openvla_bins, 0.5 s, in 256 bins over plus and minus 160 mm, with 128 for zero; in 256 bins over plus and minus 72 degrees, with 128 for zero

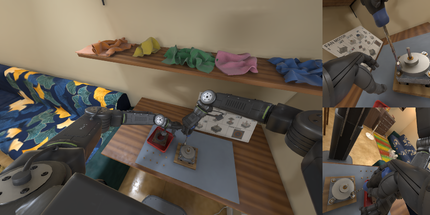R 144 126 566, 1 70 71, -87 35 -34, 23, tips 13 18 104, 20 54 105, 6 54 105, -8 36 47, -18 35 43. L 119 177 704, 28 79 55, -93 36 -5, 49, tips 13 -8 104, 20 -70 106, 5 -70 105, -8 -34 55, -18 -33 50. Base. Camera 753, 0 -70 -71

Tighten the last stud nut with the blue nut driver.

125 125 132 128 128 129 27 128 128 128 128 128 128 128 128 128 128 128 128 128 128 128 128 128 128 128 128 128 157 128 128 128 128 128 128 128 128 128 128 128 128 128 128 128 128 128 128
